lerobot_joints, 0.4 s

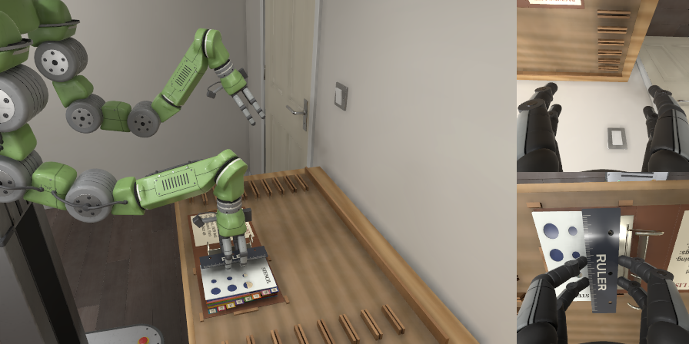R joints 4 -16 69 51 47 -131 -50, 500 -229 78, 1 0 -100, -6 100 0, 42, tips 19 -29 146, 18 29 146, -18 29 147, -18 -29 147. L joints -5 12 57 74 114 149 35, 625 167 333, 50 4 -87, -6 100 1, 126, tips 18 75 146, 18 -74 146, -18 -74 147, -18 74 147. Torso joints 795. Base. Camera 427 -989 719, 16 87 -46, 98 -19 -1
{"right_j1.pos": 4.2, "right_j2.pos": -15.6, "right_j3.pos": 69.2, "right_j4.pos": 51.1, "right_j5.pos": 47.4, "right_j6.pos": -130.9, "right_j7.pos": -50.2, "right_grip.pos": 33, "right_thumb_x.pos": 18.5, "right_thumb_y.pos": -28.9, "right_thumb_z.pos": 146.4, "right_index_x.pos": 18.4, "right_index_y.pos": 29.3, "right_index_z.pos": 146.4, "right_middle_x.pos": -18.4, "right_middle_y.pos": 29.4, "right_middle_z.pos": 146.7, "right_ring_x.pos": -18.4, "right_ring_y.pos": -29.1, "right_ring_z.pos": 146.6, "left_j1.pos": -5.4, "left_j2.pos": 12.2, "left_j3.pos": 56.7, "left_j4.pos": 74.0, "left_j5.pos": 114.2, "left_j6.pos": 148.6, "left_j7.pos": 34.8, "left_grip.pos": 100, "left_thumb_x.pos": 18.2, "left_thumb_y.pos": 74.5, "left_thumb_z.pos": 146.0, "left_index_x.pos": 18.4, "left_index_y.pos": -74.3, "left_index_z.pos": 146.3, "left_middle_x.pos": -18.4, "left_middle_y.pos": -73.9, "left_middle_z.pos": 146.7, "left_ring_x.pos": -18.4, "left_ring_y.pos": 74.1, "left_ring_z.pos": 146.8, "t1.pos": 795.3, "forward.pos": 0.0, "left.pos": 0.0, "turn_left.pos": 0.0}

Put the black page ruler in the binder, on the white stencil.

{"right_j1.pos": 3.6, "right_j2.pos": -15.0, "right_j3.pos": 67.1, "right_j4.pos": 51.1, "right_j5.pos": 45.5, "right_j6.pos": -128.9, "right_j7.pos": -51.2, "right_grip.pos": 22, "right_thumb_x.pos": 18.5, "right_thumb_y.pos": -26.3, "right_thumb_z.pos": 146.5, "right_index_x.pos": 18.4, "right_index_y.pos": 25.6, "right_index_z.pos": 146.4, "right_middle_x.pos": -18.4, "right_middle_y.pos": 26.7, "right_middle_z.pos": 146.3, "right_ring_x.pos": -18.4, "right_ring_y.pos": -26.4, "right_ring_z.pos": 146.2, "left_j1.pos": -5.4, "left_j2.pos": 12.2, "left_j3.pos": 56.8, "left_j4.pos": 74.0, "left_j5.pos": 114.2, "left_j6.pos": 148.6, "left_j7.pos": 34.8, "left_grip.pos": 100, "left_thumb_x.pos": 18.2, "left_thumb_y.pos": 74.5, "left_thumb_z.pos": 146.0, "left_index_x.pos": 18.4, "left_index_y.pos": -75.0, "left_index_z.pos": 146.4, "left_middle_x.pos": -18.4, "left_middle_y.pos": -73.1, "left_middle_z.pos": 146.8, "left_ring_x.pos": -18.4, "left_ring_y.pos": 73.8, "left_ring_z.pos": 147.0, "t1.pos": 795.2, "forward.pos": 0.1, "left.pos": 0.0, "turn_left.pos": 0.0}
